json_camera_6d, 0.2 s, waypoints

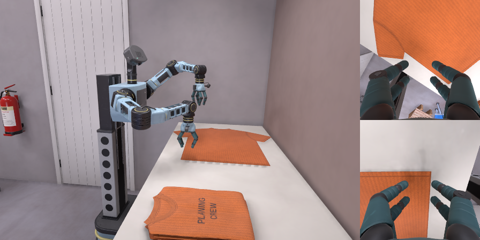R 44 140 1312, -2 97 24, -99 -5 12, 44, tips 19 -30 131, 19 30 131, -19 30 131, -19 -30 131. L 131 -120 1577, -1 97 24, 51 21 -83, 44, tips 19 30 131, 19 -30 131, -19 -30 131, -19 30 131. Base. Camera 544, 1 -97 -24
{"right": {"position": [0.044, 0.140, 1.312], "rotation": [-0.131, 0.240, -0.962, -0.991, -0.050, 0.123], "gripper": 0.044, "thumb": [0.019, -0.030, 0.131], "index": [0.019, 0.030, 0.131], "middle": [-0.019, 0.030, 0.131], "ring": [-0.019, -0.030, 0.131]}, "left": {"position": [0.131, -0.120, 1.577], "rotation": [0.857, -0.117, 0.502, 0.515, 0.215, -0.830], "gripper": 0.044, "thumb": [0.019, 0.030, 0.131], "index": [0.019, -0.030, 0.131], "middle": [-0.019, -0.030, 0.131], "ring": [-0.019, 0.030, 0.131]}, "base": [0.000, 0.000, 0.000]}

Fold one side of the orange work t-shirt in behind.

{"right": {"position": [0.043, 0.154, 1.315], "rotation": [-0.123, 0.241, -0.963, -0.992, -0.047, 0.115], "gripper": 0.044, "thumb": [0.019, -0.030, 0.131], "index": [0.019, 0.031, 0.131], "middle": [-0.019, 0.031, 0.131], "ring": [-0.019, -0.031, 0.131]}, "left": {"position": [0.093, -0.088, 1.639], "rotation": [0.543, -0.196, 0.817, 0.840, 0.141, -0.524], "gripper": 0.044, "thumb": [0.019, 0.031, 0.131], "index": [0.019, -0.031, 0.131], "middle": [-0.019, -0.031, 0.131], "ring": [-0.019, 0.030, 0.131]}, "base": [0.000, 0.000, 0.000]}
